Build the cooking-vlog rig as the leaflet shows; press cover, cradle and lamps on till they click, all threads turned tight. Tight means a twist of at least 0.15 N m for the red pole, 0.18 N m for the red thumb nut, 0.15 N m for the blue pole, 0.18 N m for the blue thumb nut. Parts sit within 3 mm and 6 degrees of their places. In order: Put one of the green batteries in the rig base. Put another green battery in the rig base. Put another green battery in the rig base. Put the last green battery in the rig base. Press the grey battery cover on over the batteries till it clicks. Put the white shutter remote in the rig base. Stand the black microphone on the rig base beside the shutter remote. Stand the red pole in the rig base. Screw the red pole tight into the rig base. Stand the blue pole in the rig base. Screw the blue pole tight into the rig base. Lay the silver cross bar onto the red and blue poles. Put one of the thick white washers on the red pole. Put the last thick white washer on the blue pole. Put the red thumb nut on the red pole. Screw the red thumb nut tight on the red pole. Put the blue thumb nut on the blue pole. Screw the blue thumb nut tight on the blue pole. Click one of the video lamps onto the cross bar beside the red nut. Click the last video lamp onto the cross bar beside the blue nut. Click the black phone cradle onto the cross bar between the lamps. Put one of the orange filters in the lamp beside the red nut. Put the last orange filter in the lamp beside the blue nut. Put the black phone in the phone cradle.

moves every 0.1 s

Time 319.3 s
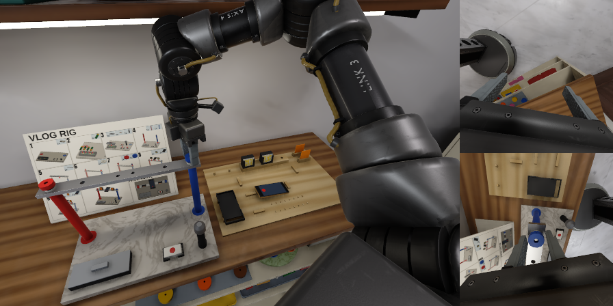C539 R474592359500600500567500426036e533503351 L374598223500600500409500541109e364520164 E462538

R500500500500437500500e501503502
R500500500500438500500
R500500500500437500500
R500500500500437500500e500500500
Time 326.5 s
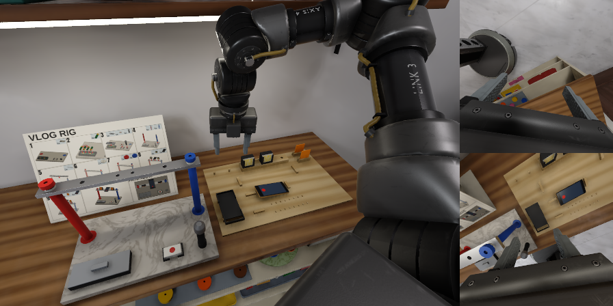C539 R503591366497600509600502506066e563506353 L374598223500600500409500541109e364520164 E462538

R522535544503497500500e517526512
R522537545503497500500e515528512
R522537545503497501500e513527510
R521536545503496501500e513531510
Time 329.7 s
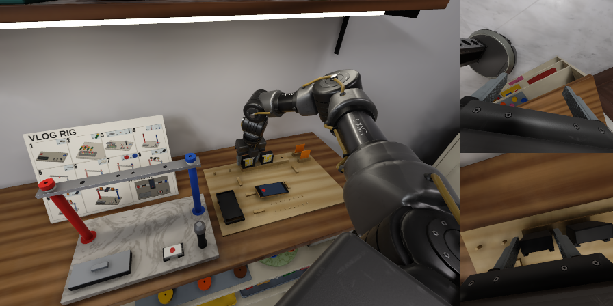C539 R518644418493598521595500530066e564550366 L374598223500600500409500541109e364520164 E462538

R500499500500500500460
R501499500500500500460
R501500500500500500460
R500500500500500500460
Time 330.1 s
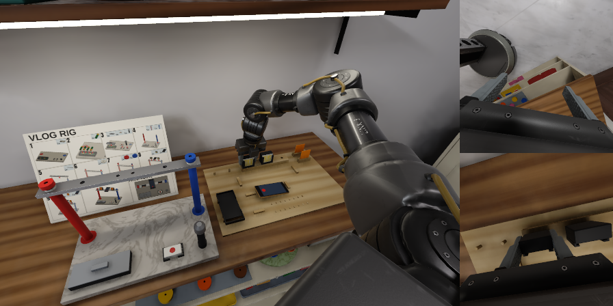C539 R519644418493598521595500530052e565549366 L374598223500600500409500541109e364520164 E462538

R500500500500500500490
R500500500500500500490
R500500500500500500490
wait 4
R500491500
R499481498
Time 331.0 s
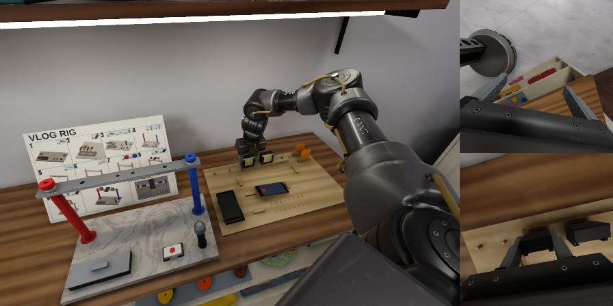C539 R519642418493598521595500530051e565549366 L374598223500600500409500541109e364520164 E462538

R492468490501500501500
R484460480502500501500
R478456472502500501500
R476455468502500501500e503473495
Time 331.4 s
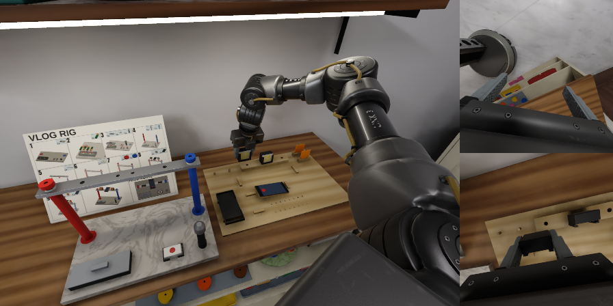C539 R513628410492597524595501530051e568542365 L374598223500600500409500541109e364520164 E462538

R475455467502500502500
R475455467502500502500
R474455467502500502500
R474455466502500501500e489471495
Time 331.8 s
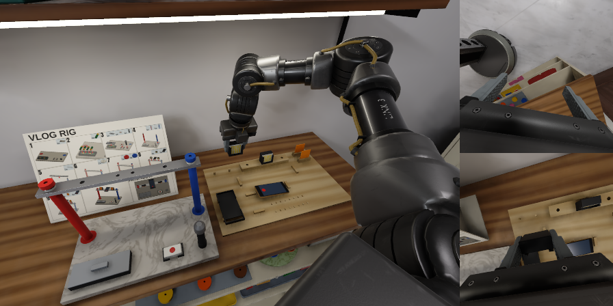C539 R503611397489596527595502530051e568532363 L374598223500600500409500541109e364520164 E462538

R474454466502500501500e485461491
R473454466502500501500e482455488
R473454466502500502500e481455485
R474455466502500502500e481459484
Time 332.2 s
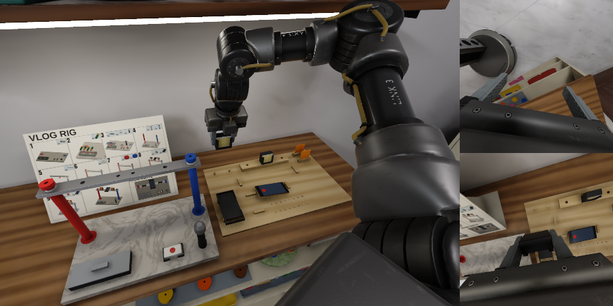C539 R493593385487595530595503530051e562517359 L374598223500600500409500541109e364520164 E462538

R475455466502500501500e480456479
R473457467502500501500e478458478
R467461468502500501500
R461468469502500501500
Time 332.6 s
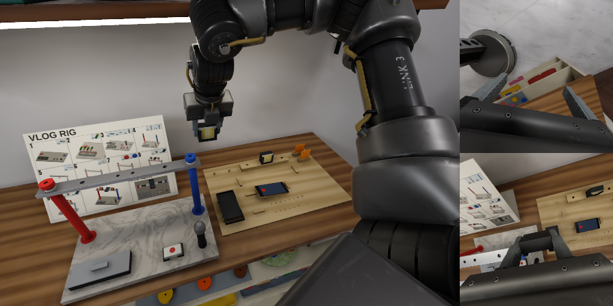C539 R484579374486593533595504530051e553502351 L374598223500600500409500541109e364520164 E462538

R453480472500499500500e454476482
R447492475498500499500e446480480
R443502479496500499500e441489482
R441507481496500499500e440500485
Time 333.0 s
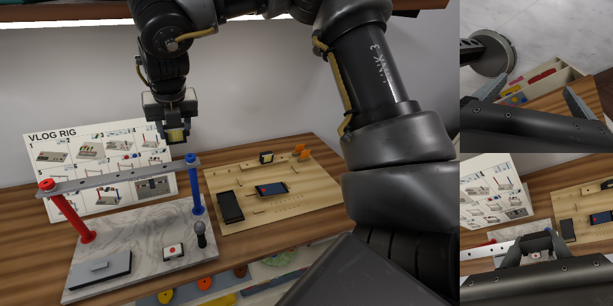C539 R462575363487594530595503530051e534494344 L374598223500600500409500541109e364520164 E462538

R442509483496500499500
R443510483497500498500
R443509483497500499500
R443509483497500499500
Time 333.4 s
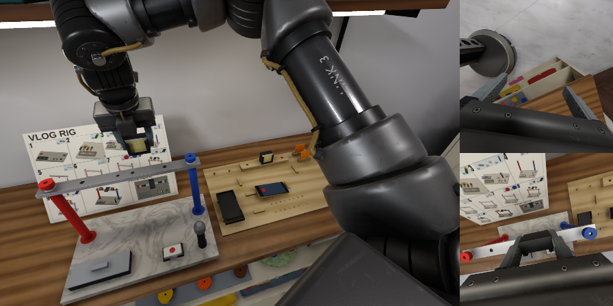C539 R440578356490596526595502530051e510498337 L374598223500600500409500541109e364520164 E462538

R444509481497500499500
R444511479497500498500
R446512476498500498500
R450513474498500499500
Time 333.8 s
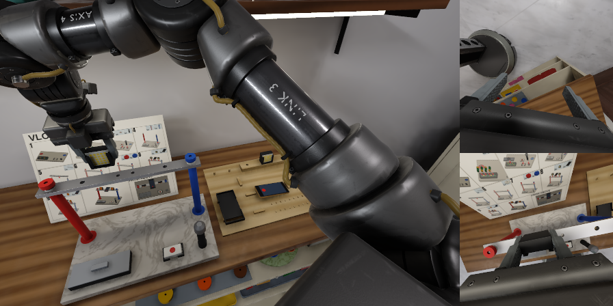C539 R419583347493597522595501530051e489505326 L374598223500600500409500541109e364520164 E462538

R459512474499500499500
R471509479
R484505488
hold
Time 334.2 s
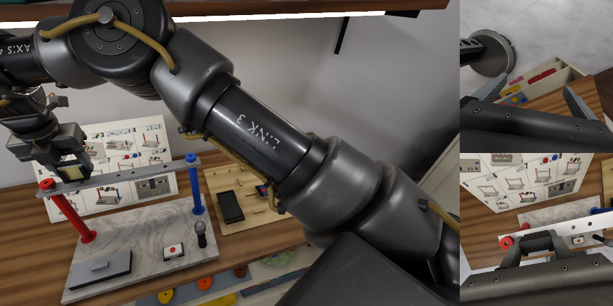C539 R409586340493597522595500530051e476513314 L374598223500600500409500541109e364520164 E462538

hold
hold
R501500500
hold
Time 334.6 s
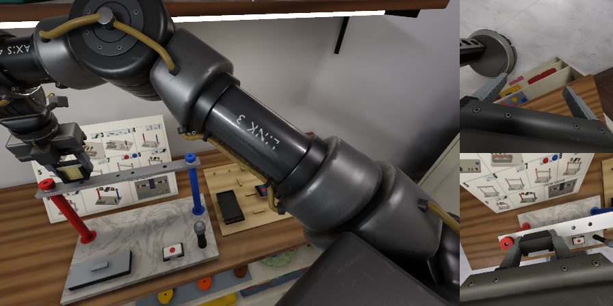C539 R409586340493597521595500530051e475513314 L374598223500600500409500541109e364520164 E462538

R501501500
R501502500
R501505500
R501506500
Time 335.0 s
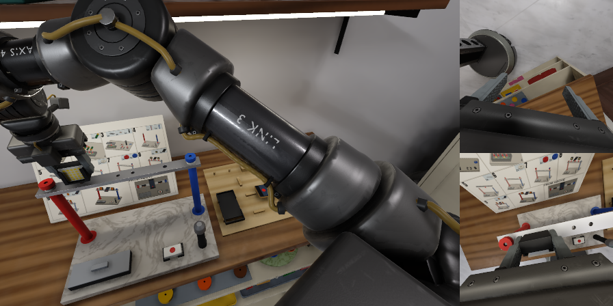C539 R409587340493597521595500530051e475513315 L374598223500600500409500541109e364520164 E462538

R501506500
R500506500
R500506500
R500506500
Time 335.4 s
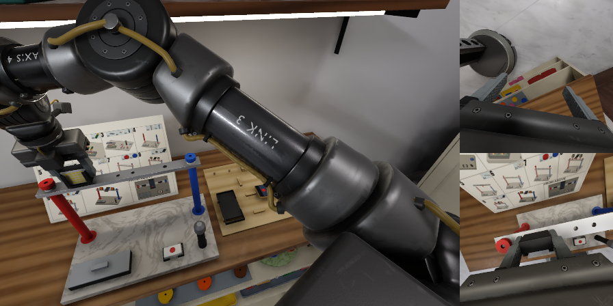C539 R409590340493597521595500530051e475514316 L374598223500600500409500541109e364520164 E462538

R500505500
R500506500
R500508501
R500510501
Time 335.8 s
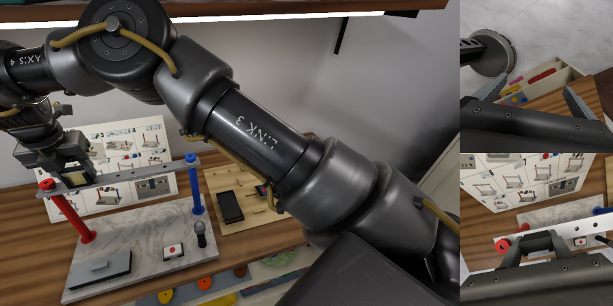C539 R409591340493597521596500530052e475515317 L374598223500600500409500541109e364520164 E462538

R500512502e500502502
R500513502
hold
R500513502
hold
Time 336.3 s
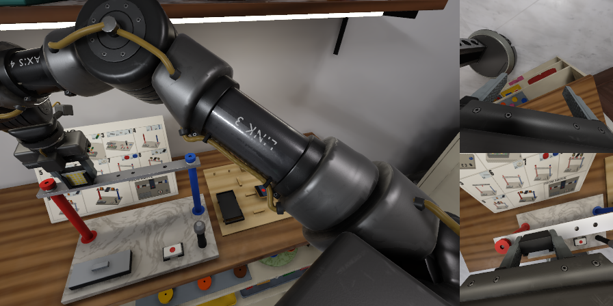C539 R409591341493597521596500530051e475515317 L374598223500600500409500541109e364521165 E462538

hold
R500507501
R500501501
R501499500
R501498500
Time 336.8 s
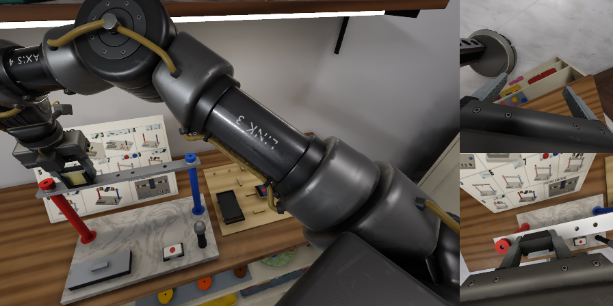C539 R409590340493597521596500530051e476514316 L374598223500600500409500541109e364520164 E462538

hold
hold
R501499500500500500510
R501500500500500500506
hold
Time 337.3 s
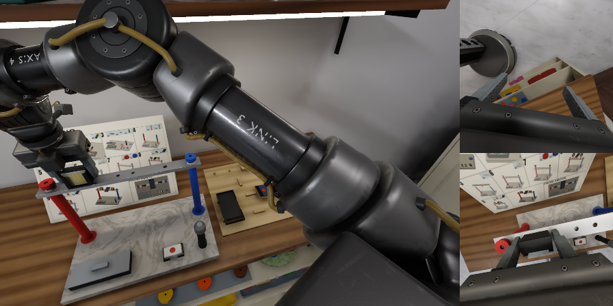C539 R409590340493597521596500529061e476514316 L374598223500600500409500541109e364520164 E462538

hold
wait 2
R500500500
hold
hold
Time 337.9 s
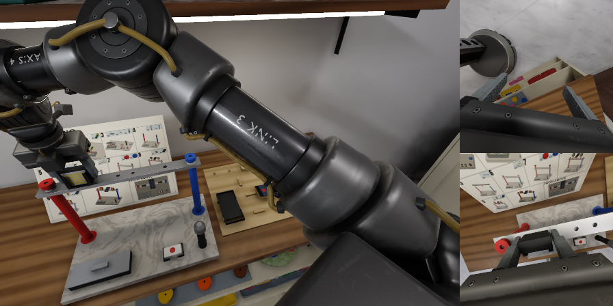C539 R409591340493597521596500530057e476514316 L374598223500600500409500541109e364520164 E462538

hold
hold
R501500500
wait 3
R501491498
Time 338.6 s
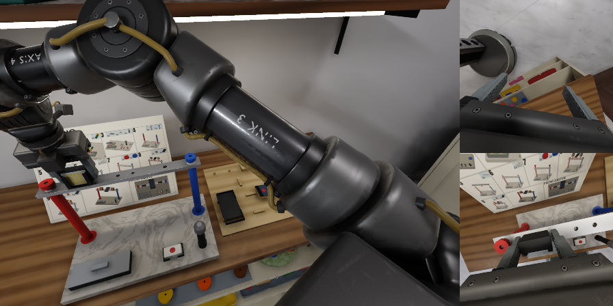C539 R409591340493597521596500530057e476514316 L374598223500600500409500541109e364520164 E462538

R502481496
R504470495
R510469497
R525476505
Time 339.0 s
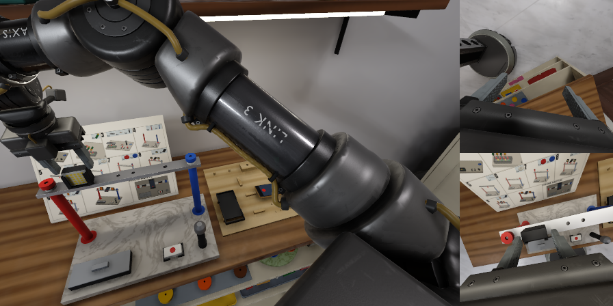C539 R412580339493597521596500530057e478508314 L374598223500600500409500541109e364520164 E462538

R542486516501500500508
R554493523
R556495524
R554495523501500500500
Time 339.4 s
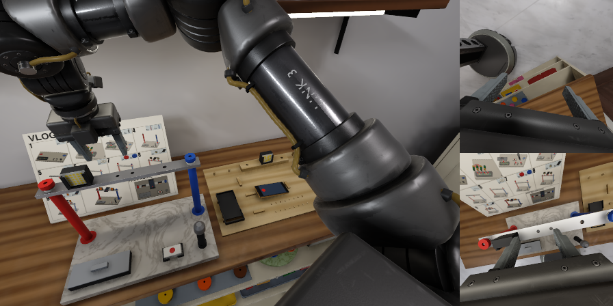C539 R431577347493597522595500530066e494500327 L374598223500600500409500541109e364520163 E462538

R553496522e550486528
R553496522
R555495523
R555495523500500500500
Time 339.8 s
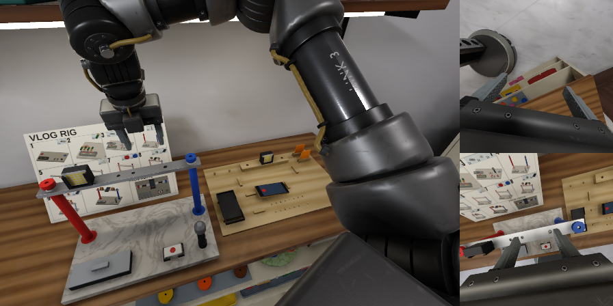C539 R448576354493597524595500530066e514496338 L374598223500600500409500541109e364521164 E462538

R555495523501500500500
R554496523
R553498522e552499511
R553503523501500500500
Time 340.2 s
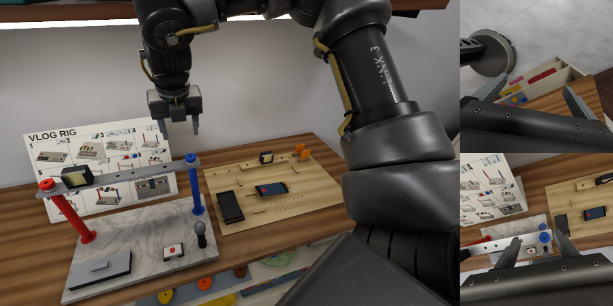C539 R471574364492597525595500530066e535495345 L374598223500600500409500541109e364520164 E462538

R552509524
R550518523500500502500
R546526523499500503500
R542534521498500503500e547527515
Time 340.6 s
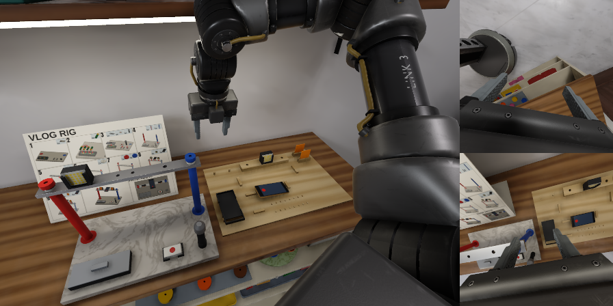C539 R490581373489596524595503530066e555501351 L374598223500600500409500541109e364520164 E462538

R539537521499499503500
R537538521499499503500
R537538523499499504500
R536537526499500502500e538539509
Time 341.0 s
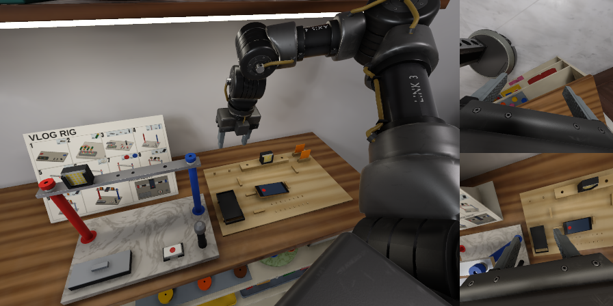C539 R504596382485596522595508531066e571513355 L374598223500600500409500541109e364520164 E462538

R535535530e530537507
R535534533500501498500e521532506
R533532535500501497500e517531505
R533531536500500497500
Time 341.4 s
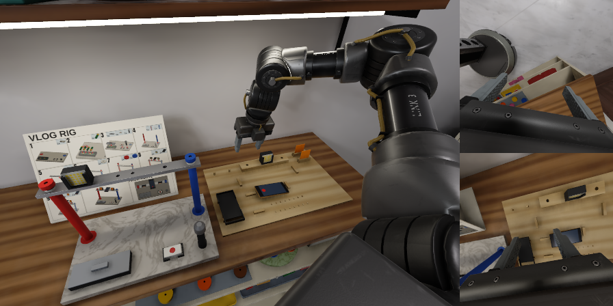C539 R517609394487597522595506531066e580526358 L374598223500600500409500541109e364520164 E462538

R533531537500500497500
R533531538500500497500e507525504
R533531538500501497500e505525504
R533531538e502527505
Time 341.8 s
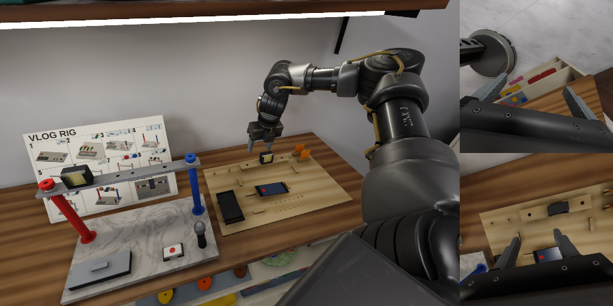C539 R529621409490597521595503530066e583537359 L374598223500600500409500541109e364520164 E462538

R532530537501500497500e499521504
R528526532501500498500
R522520525501500498500
R512511515
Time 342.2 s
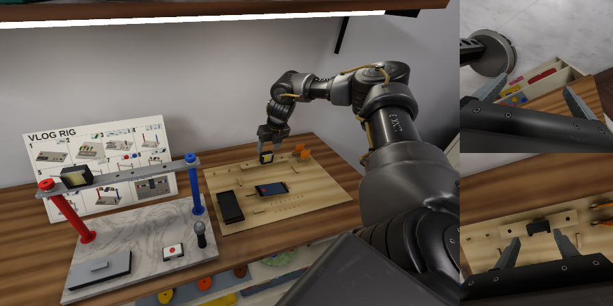C539 R540631420493597521595500530066e582543361 L374598223500600500409500541109e364520164 E462538

hold
hold
hold
hold
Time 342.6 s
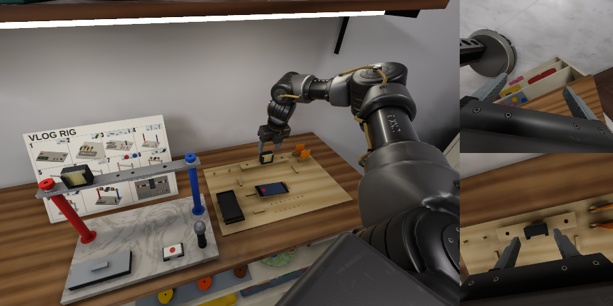C539 R540631421493597522595500530066e582544361 L374598223500600500409500541109e364520164 E462538

R499509502
R499519504
R498528506499500500500
R498529507
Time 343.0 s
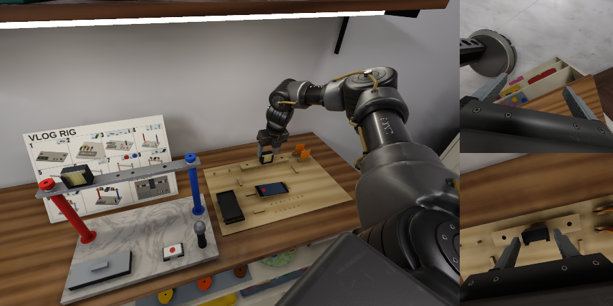C539 R539638423493598521595500530066e579547362 L374598223500600500409500541109e364520164 E462538

R497524506
R499516504
R499507501
R500502500
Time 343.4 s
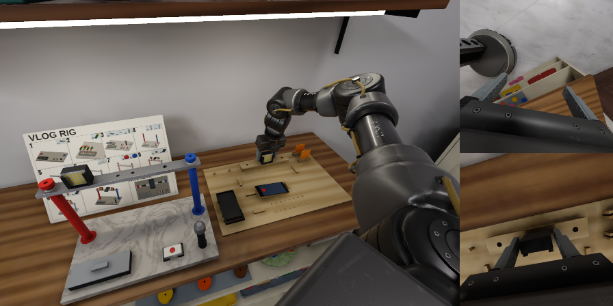C539 R539644424493598521595500530066e576551364 L374598223500600500409500541109e364520164 E462538

hold
R500500500500500500460
R500500500500500500460
R500500500500500500460
